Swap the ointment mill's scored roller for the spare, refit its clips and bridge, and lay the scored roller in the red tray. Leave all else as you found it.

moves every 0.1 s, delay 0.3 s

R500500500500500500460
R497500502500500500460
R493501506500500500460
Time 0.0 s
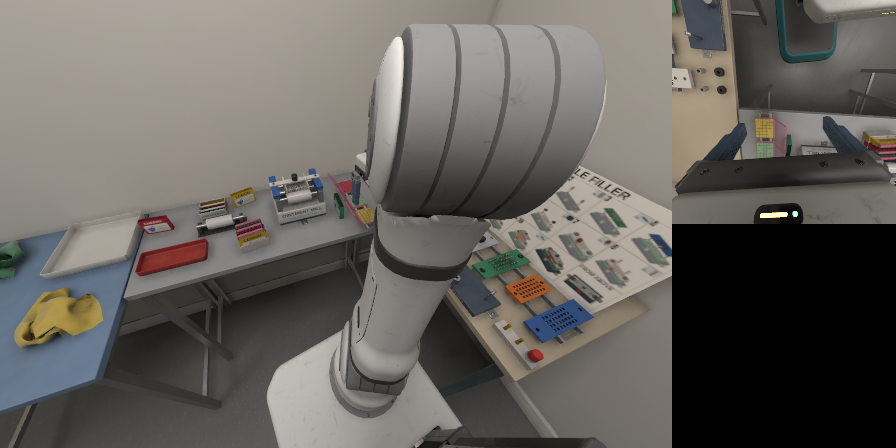C547 R525605370500600499412499452110e517519282

R484502513500500500460
R474503521500501500460
R465504529500502500460
R459505534500503500461
R456506536501504501500
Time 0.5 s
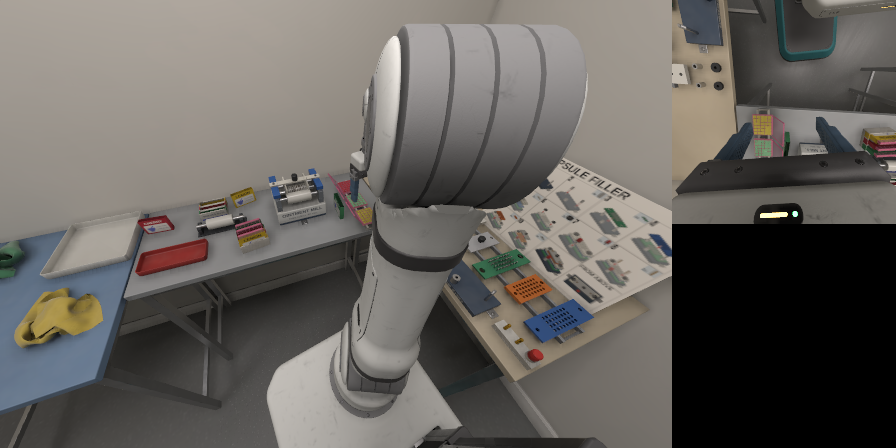C547 R519606375500600499412500452081e516519286

R455505536501504501500
R455505536501504501500
R455505537500503500500
R455505537500503500500
R455505537501504501500
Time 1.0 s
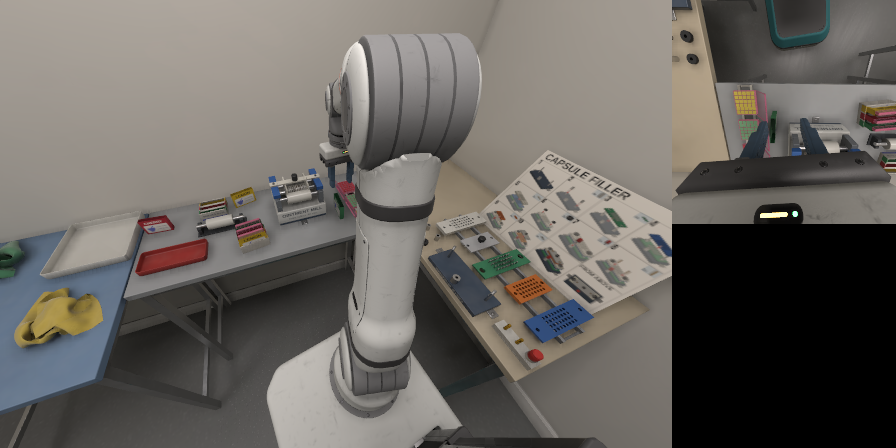C547 R498609392500600499409500458042e512523304

R455504536501504501500
R455502536501504501500
R456501536501503500500
R458501534500503500500
R465503528
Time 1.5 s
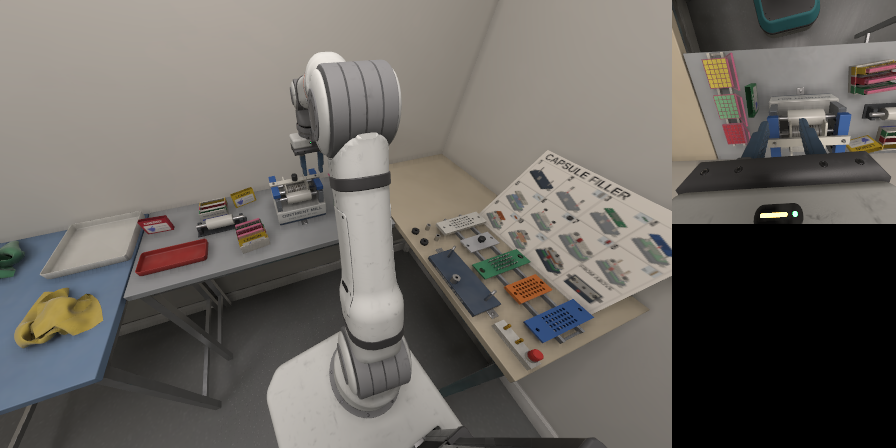C547 R475611410500600500407500463042e501532323

R474505521
R485506513501500501500
R493506506
R498506502
hold
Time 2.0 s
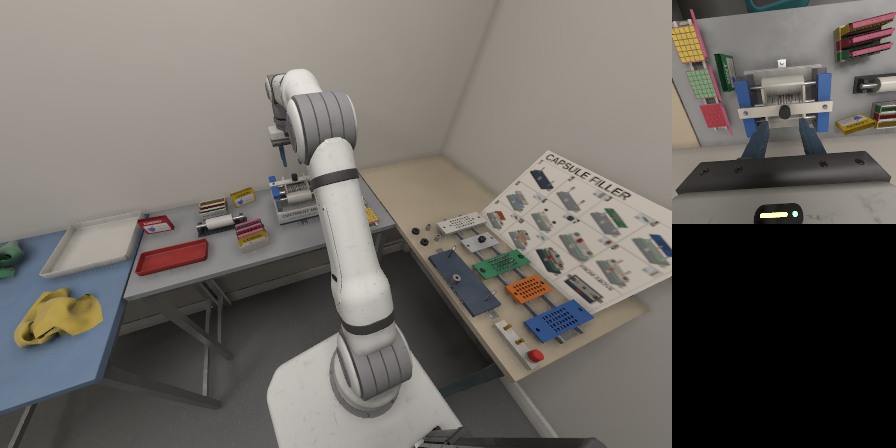C547 R459613423501600499406500466042e492543337

hold
R500500499
hold
hold
hold
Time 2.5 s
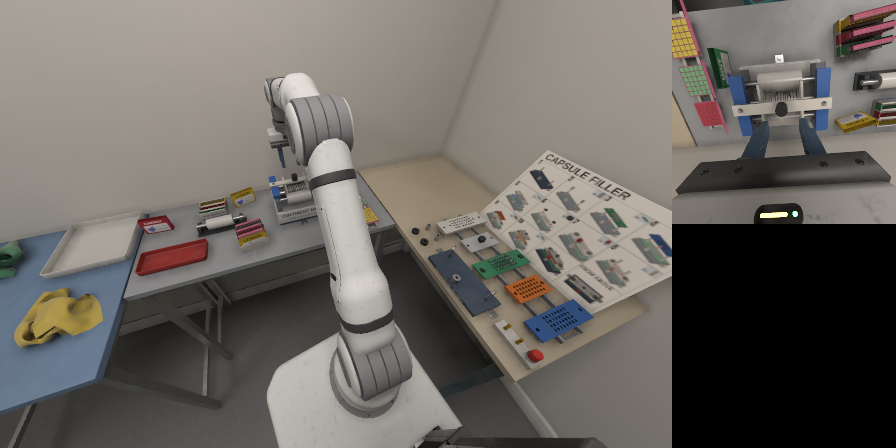C547 R458614424500600500406500466042e492543337

R503505497
R505512494
R505523494
R503530497
R501529499
R500521500
R500510500
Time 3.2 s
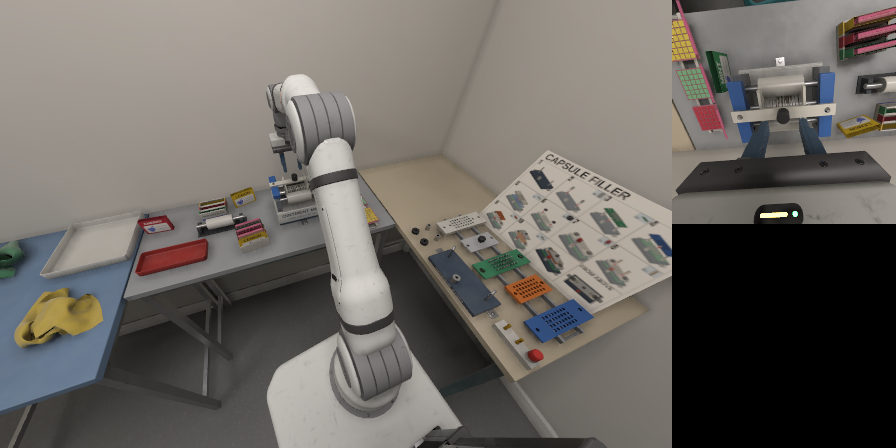C547 R460621422500600500406500466042e493543337

R500503500
hold
R500499499500500500460
R500499500500500500460
R500500500500500500460
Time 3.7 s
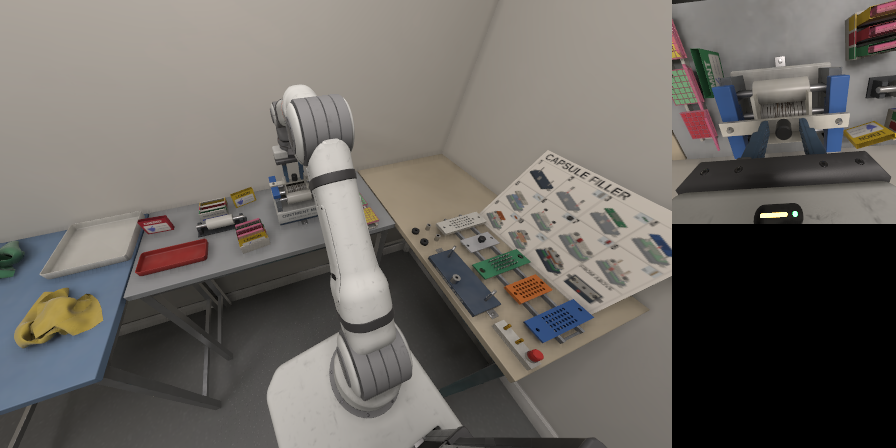C547 R460628422500600500406500466042e492544338

R500500500500500500464
hold
hold
hold
hold
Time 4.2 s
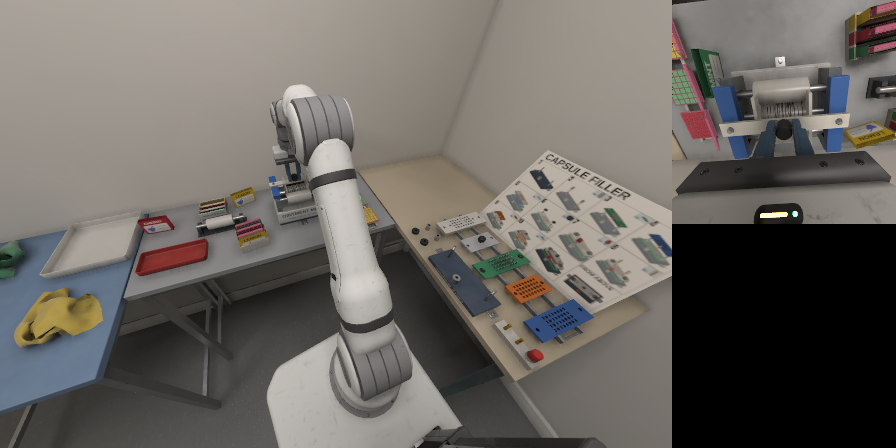C547 R460628422500600500406500466021e492544338

R500494500
R500487500
R501477499
R503472496
R510475485
R519481472
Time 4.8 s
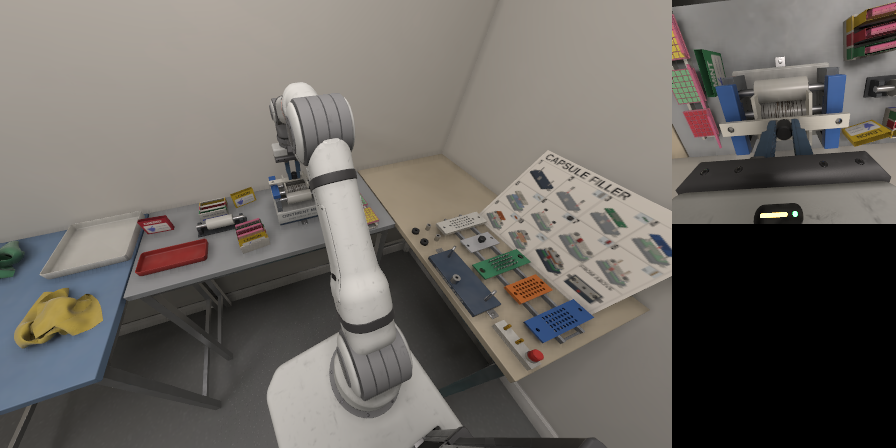C547 R460624422500600500406500466021e493543337

R527490460
R532495454
R533500452
R532503452
R529515457
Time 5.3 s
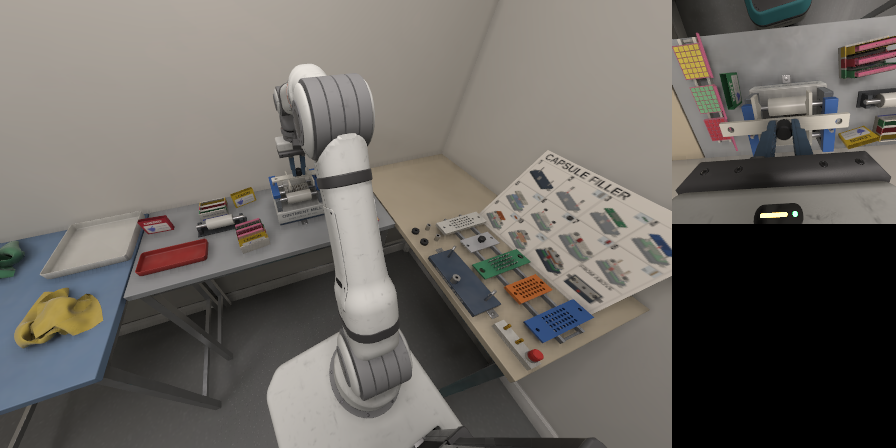C547 R470616407500600500406500466021e500532322

R525528464
R517543476
R510552486
R504557495
R501555499
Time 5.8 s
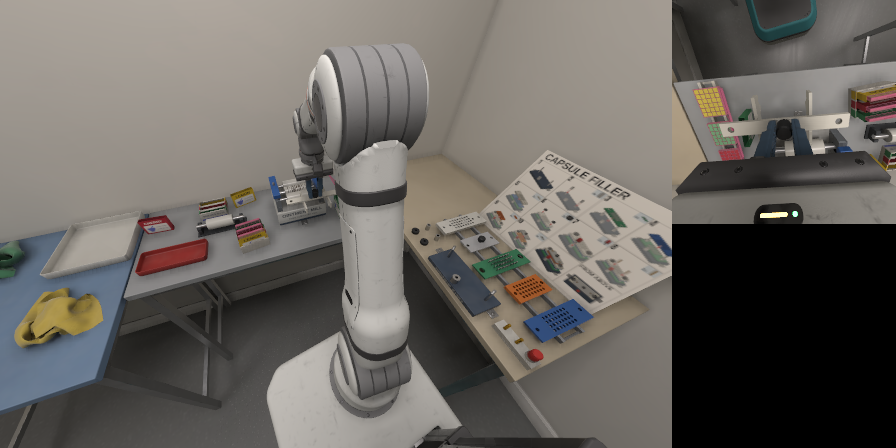C547 R483626388500600500406500466021e507524308

R500545500
R499533500
R499521500
R500513500
hold
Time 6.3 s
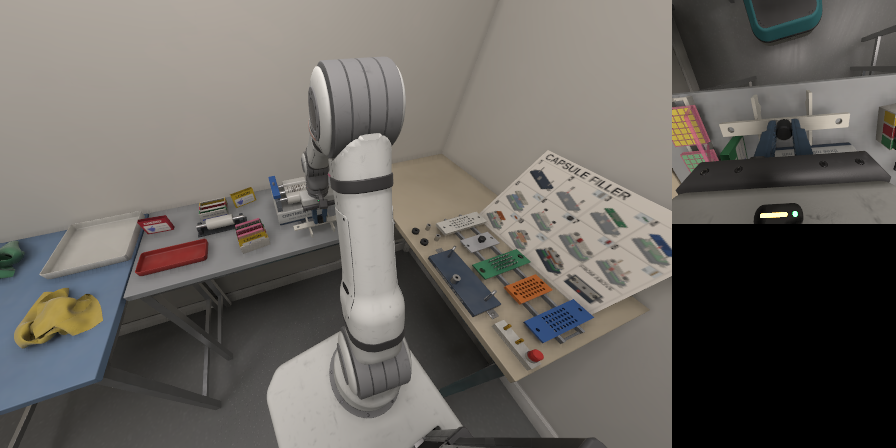C547 R484650386500600500406500466021e504529319

hold
hold
R500500500500500500521
hold
hold
hold
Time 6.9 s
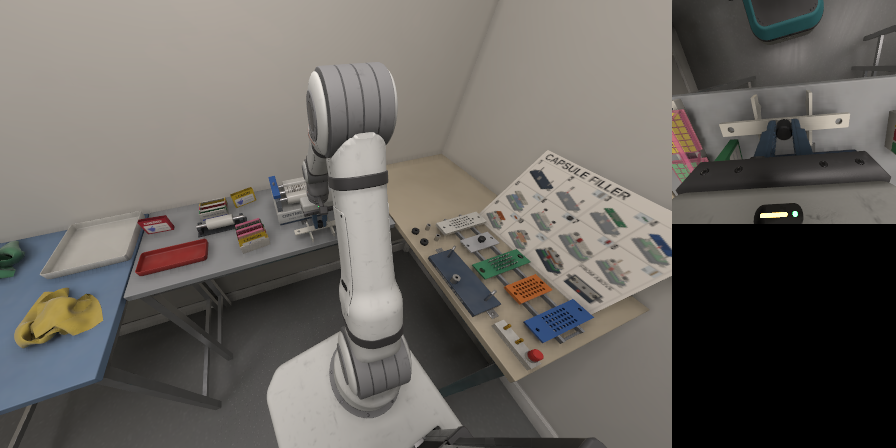C547 R484653386500600500406500466021e503530321

hold
hold
R500499500
R500493500
R500485500
R500471500
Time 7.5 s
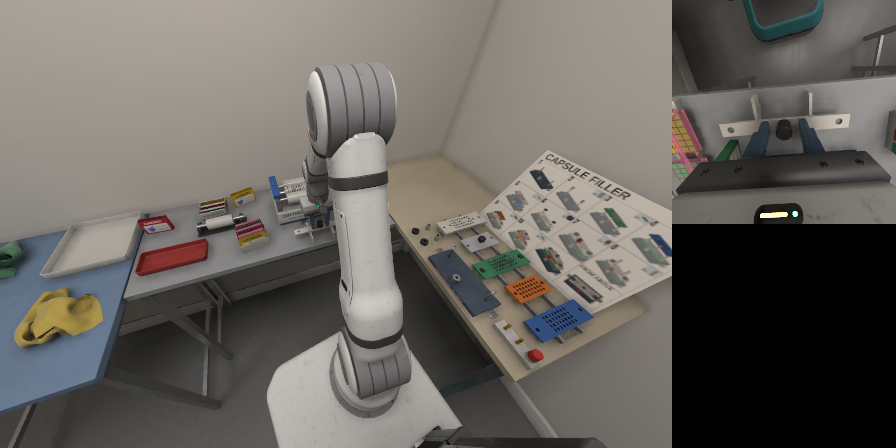C547 R484654386500600500406500466042e503530321

R500458502
R499448506
R499445514
R497454528
R495466541
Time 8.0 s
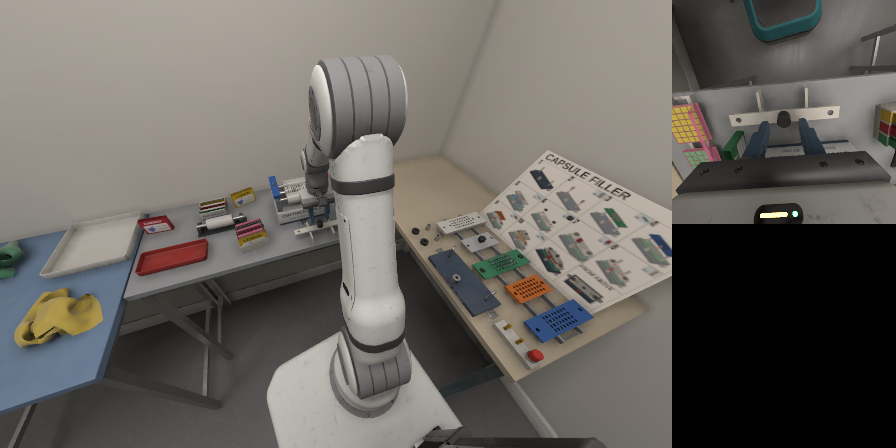C547 R484640387500600500406500466042e506526313

R493483553
R492494558
R493501559
R493502556
R494505546
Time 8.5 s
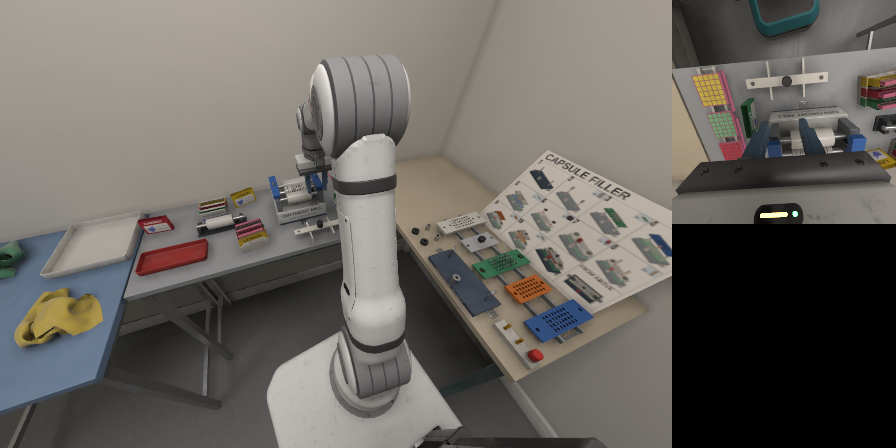C547 R482623405500600500406500466042e504532324

R495509533
R498519517
R500525506
R500525500
R500518500
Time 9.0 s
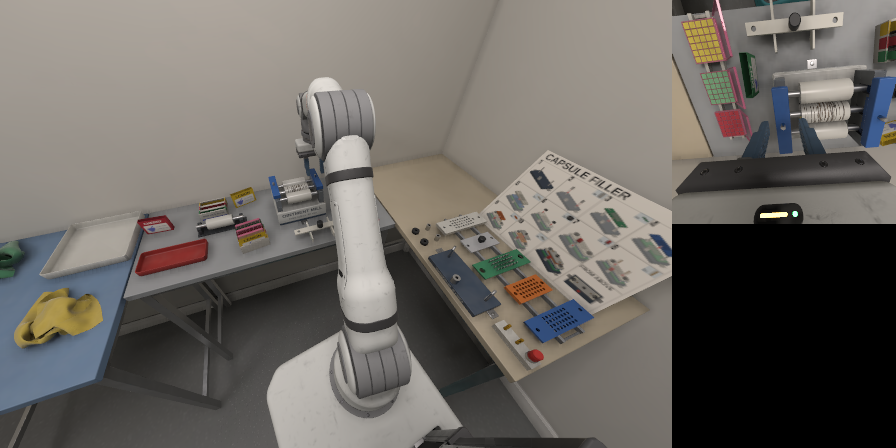C547 R479625428500600499406500466042e500544341

R500509500
hold
hold
R500499500500500500460
R500500500500500500460
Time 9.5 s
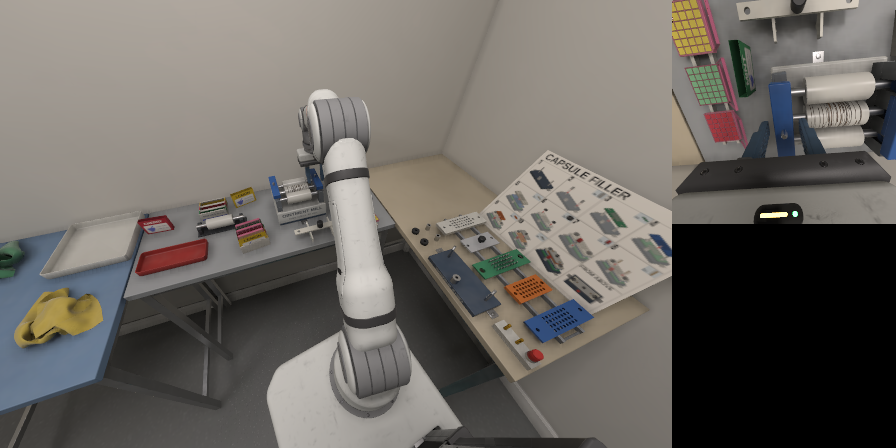C547 R479635429500600500406500466042e500546343

R500500500500500500460
hold
hold
hold
hold
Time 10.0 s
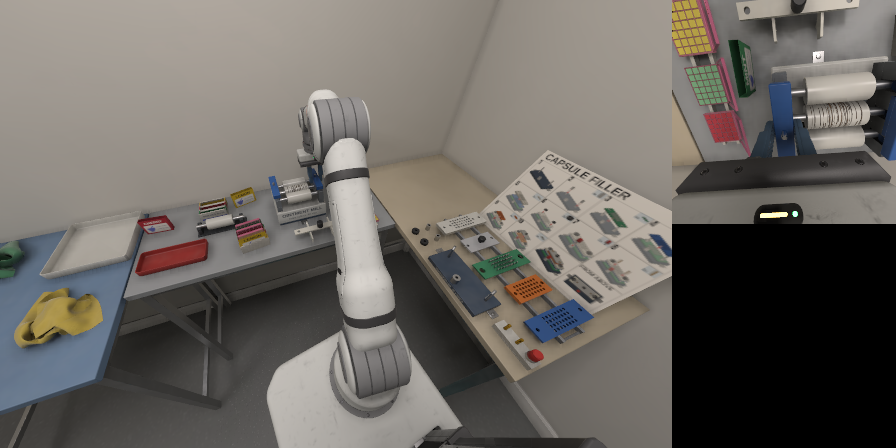C547 R479635429500600500406500466025e500546343

hold
R500495500
R500489500
R500482500
R500474499
R497472493
R492477486
R483483472
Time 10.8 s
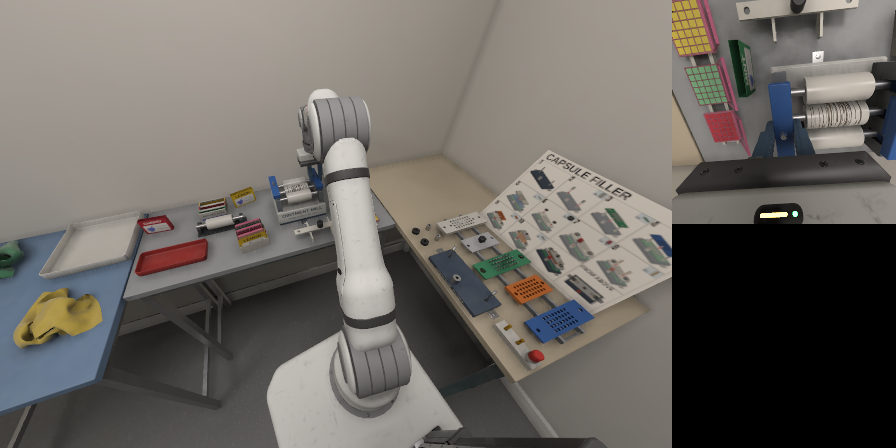C547 R479631429500600500406500466024e500545341

R477490459
R473497452
R471499450
R471500450
R471500450
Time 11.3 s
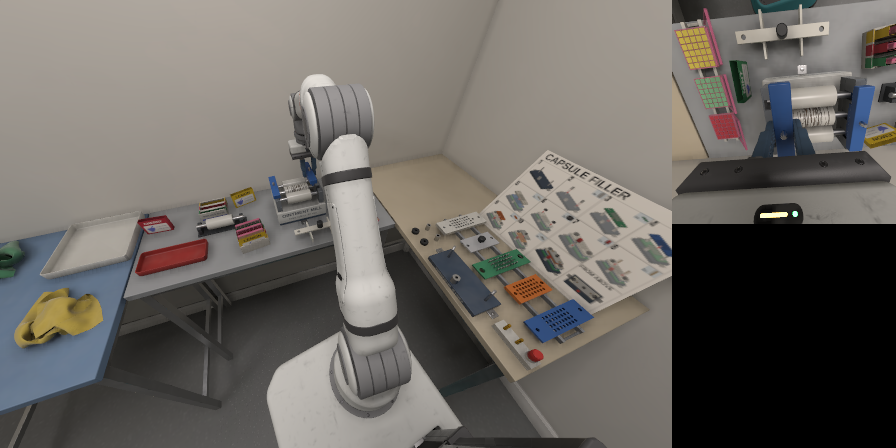C547 R471622416500600500406500466024e498536329

R471501450
R472504452
R475517458
R480531466
R486546478
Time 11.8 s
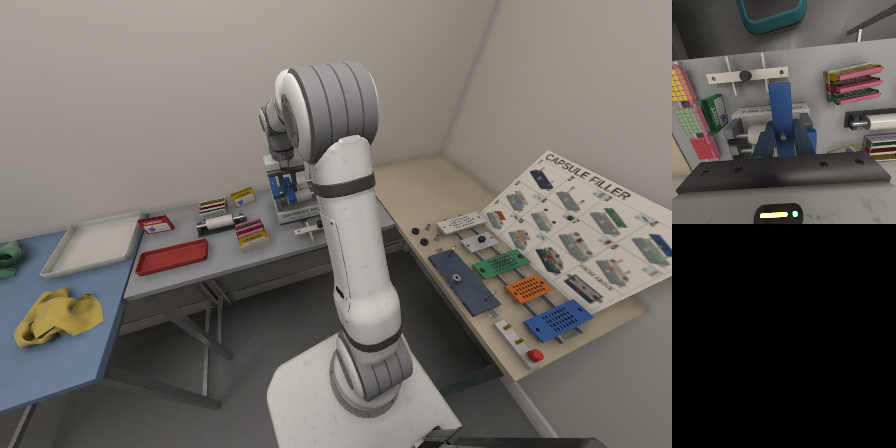C547 R457623391500600500406500466024e496528313

R492552488
R497555496
R500552499
R500543500
R500532500
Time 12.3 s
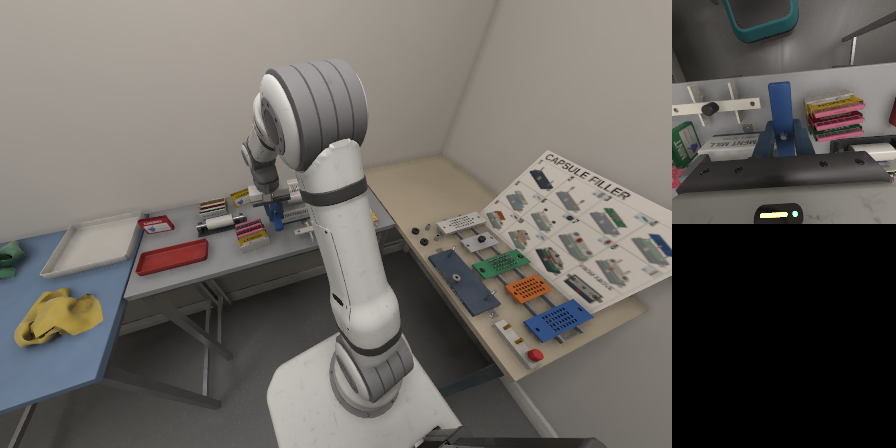C547 R450642378500600500406500466024e491530315

R500520500
R501512500
R500505500
hold
hold
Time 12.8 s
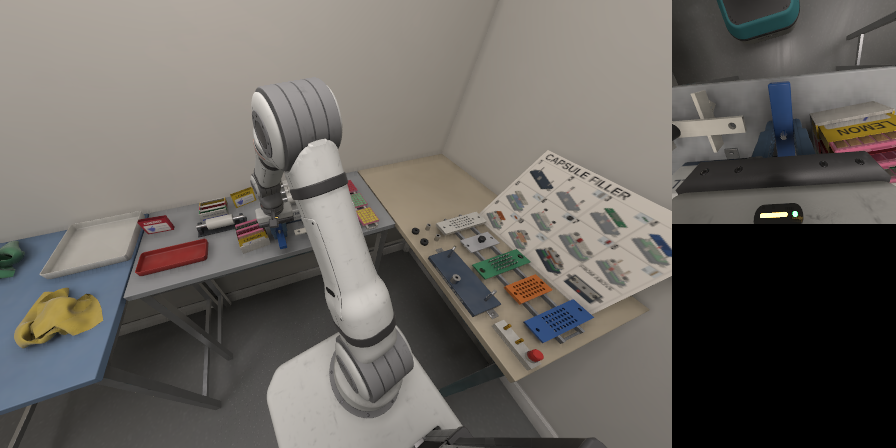C547 R450660378500600500406500466024e486535322

R500501500
R500500500500500500517
hold
hold
hold
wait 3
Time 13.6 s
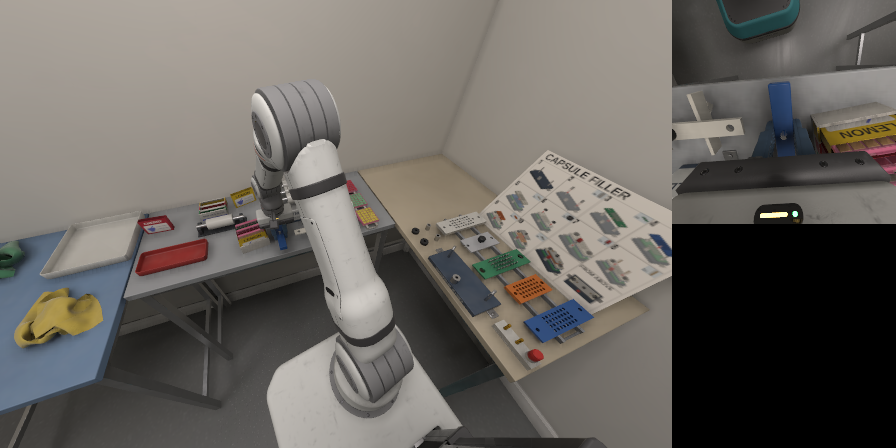C547 R450660378500600500406500466024e486535322

hold
R501498500
R501493500
R500485500
R500470500
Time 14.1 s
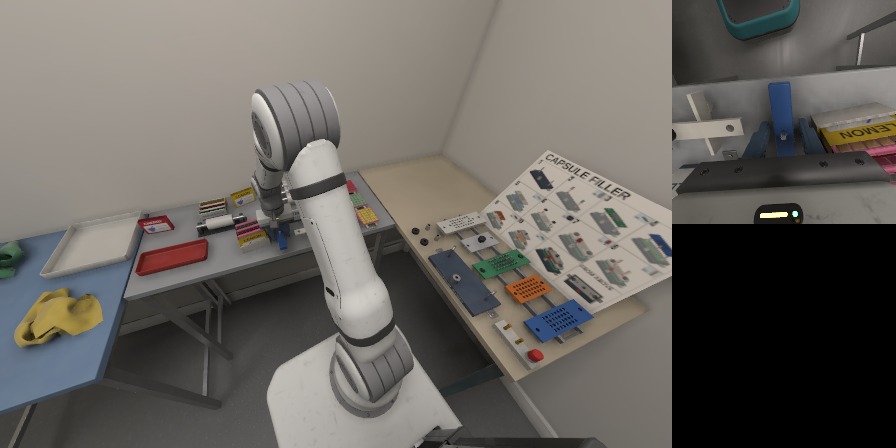C547 R450660378500600500406500466041e486535322

R500457500
R500446502
R499442506
R497444516
R494451527
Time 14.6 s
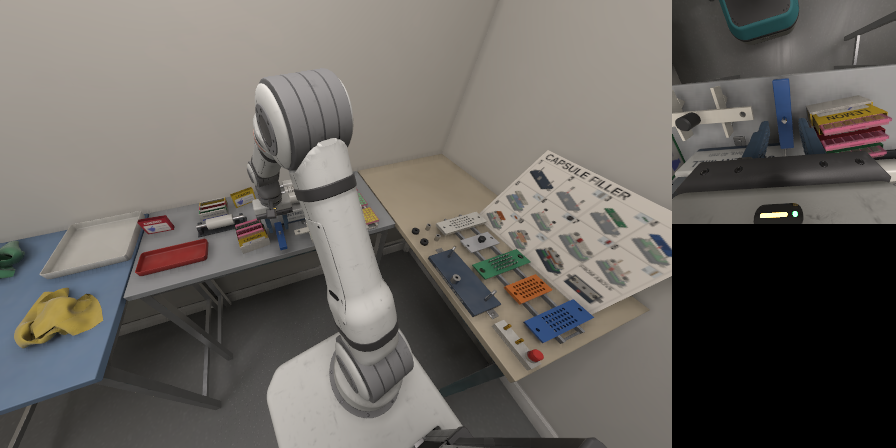C547 R450644378500600500406500466041e491530315

R491468542
R488484553
R488497559
R488501558
R490505547
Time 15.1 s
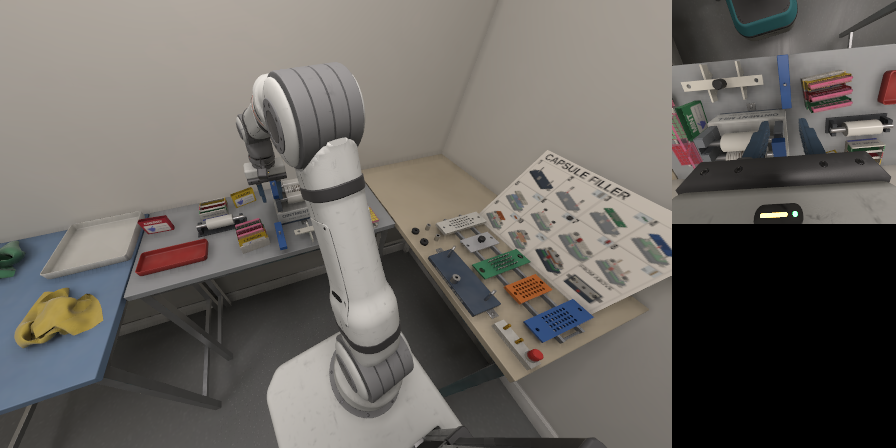C547 R446623394500600500406500466041e491532319

R493509534
R496519518
R498526507
R500525500
R500518499
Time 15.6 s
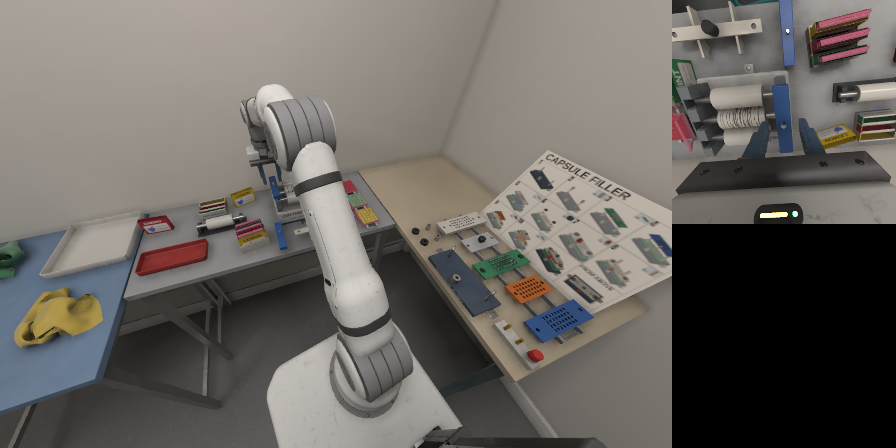C547 R442627415500600499406500466041e484545335

R500509499
hold
hold
R500499500500500500460
hold
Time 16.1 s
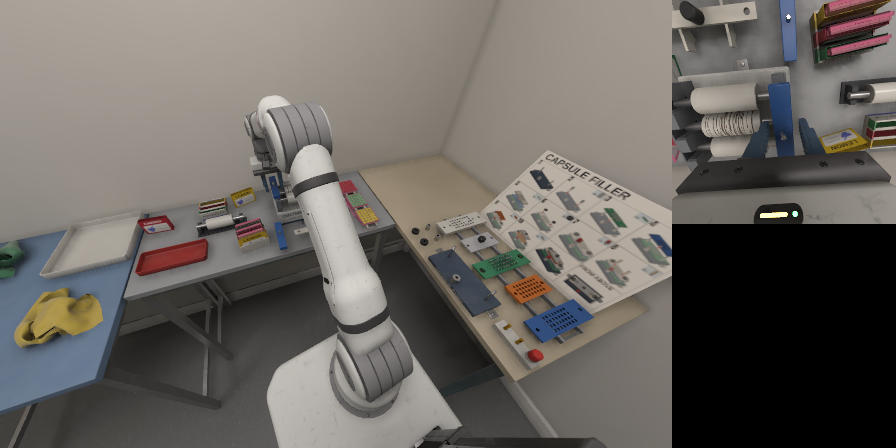C547 R441635415500600500406500466041e483546337

hold
hold
hold
hold
hold
hold
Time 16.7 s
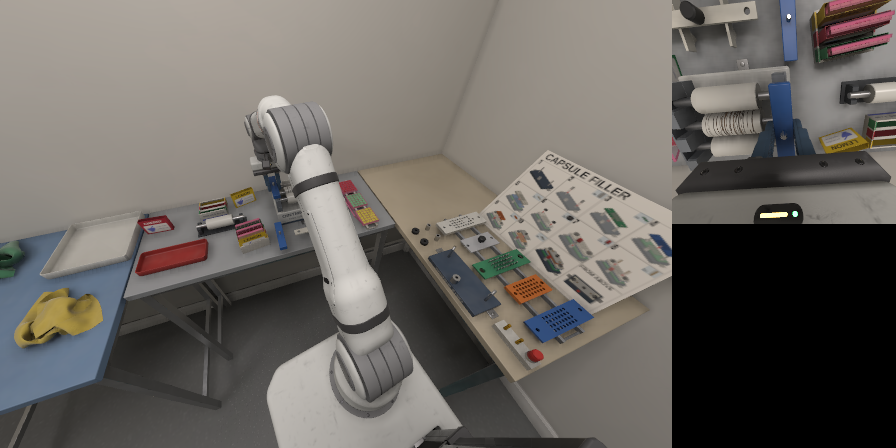C547 R441635415500600500406500466025e483546337

R500495499
R500490499
R500483499
R499475499
R494474497
R486486497
R472493494
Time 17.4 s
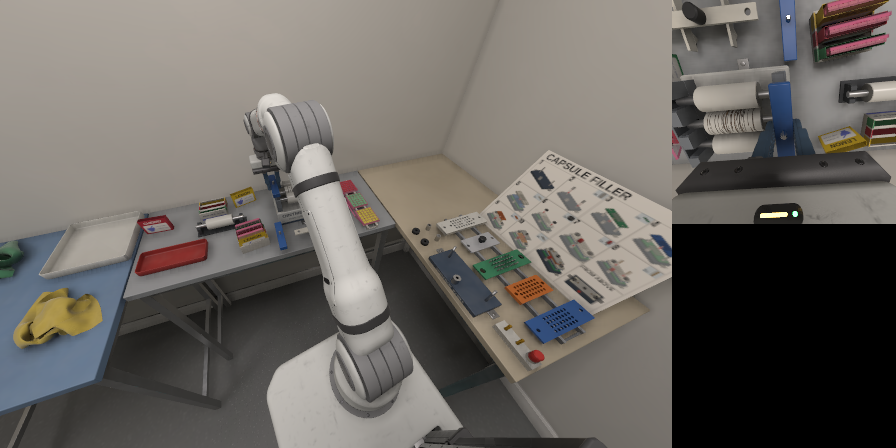C547 R441629415500600500406500466024e484545336

R461498489
R455511488
R457525490
R470540494
R483549496
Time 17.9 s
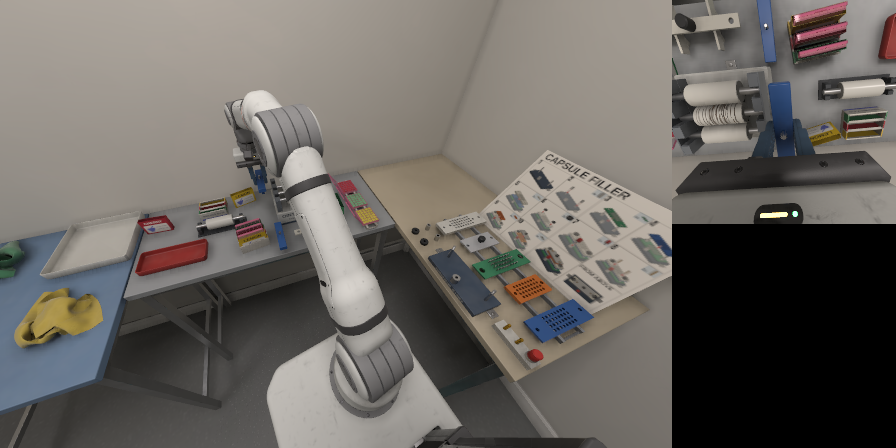C547 R427627411501600500406500466024e477548335

R493553498
R498551499
R500542500
R501531500
R500519501
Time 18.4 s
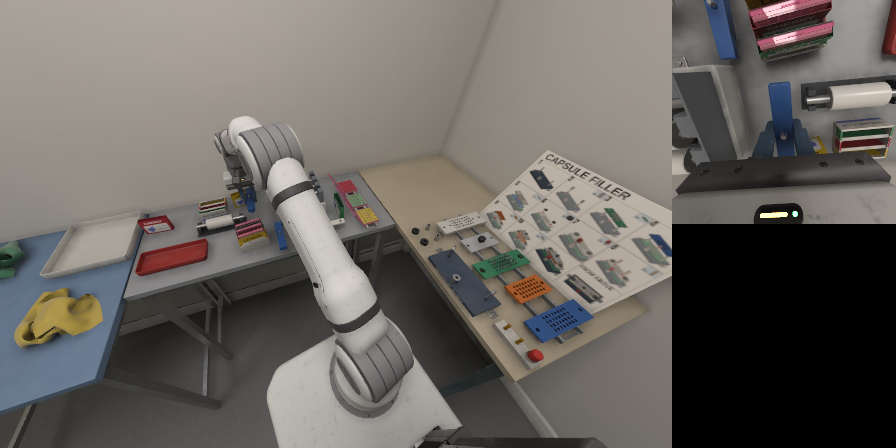C547 R418650409500600500406500466024e469557339

R500512500
R500506500
hold
hold
R501502500500500500517
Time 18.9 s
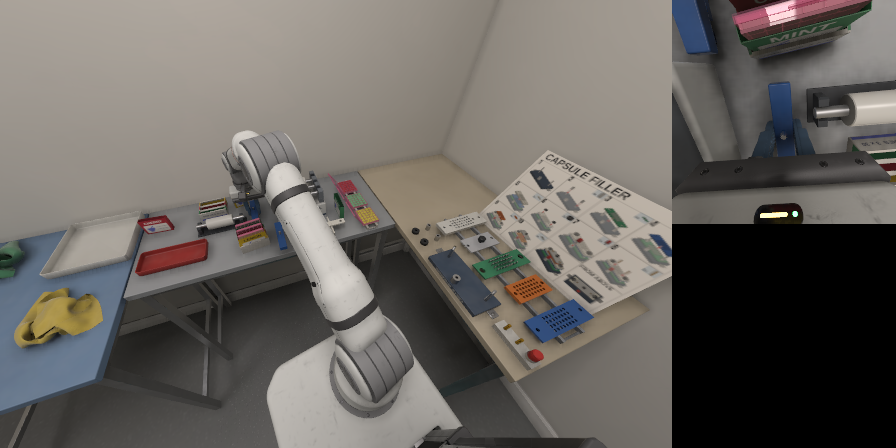C547 R418660409500600500406500466024e468560342

hold
hold
R500499500
hold
hold
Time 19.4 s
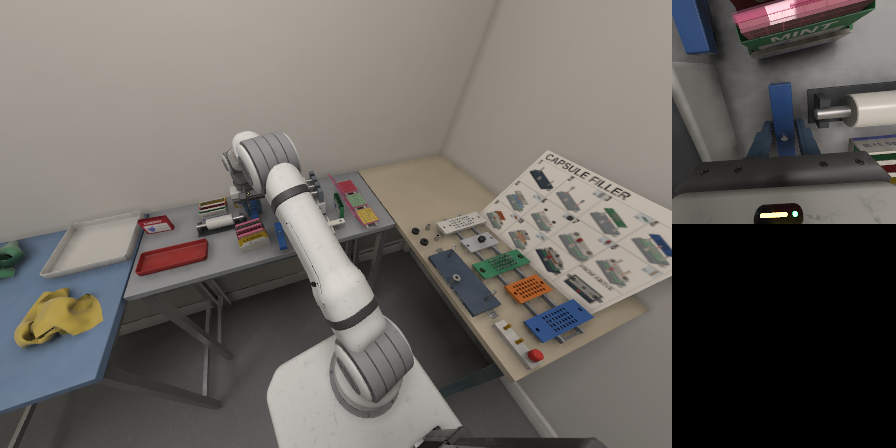C547 R418661409500600500406500466041e468561342

R500496499
R500490499
R500478499
R500465500
R502452501
